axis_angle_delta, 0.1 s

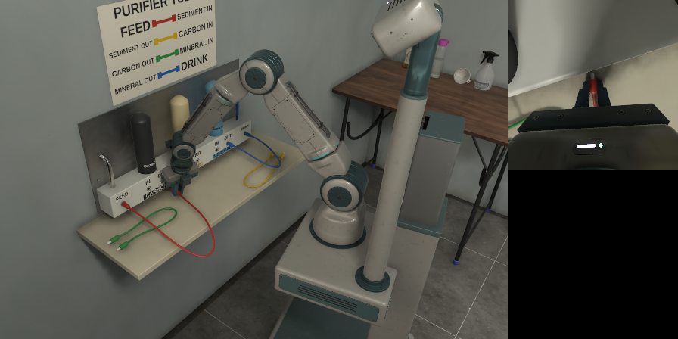R 606 16 14, 28 -14 -95, -45 -89 0, 13. Base. Camera -137 1039 928, 34 -76 -55, -91 -42 1

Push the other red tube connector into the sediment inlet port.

position: -0.6 0.0 1.7; rotation: -0.01 0.01 1.00 0.5; gripper: 0.0
base: 0.0 0.0 0.0
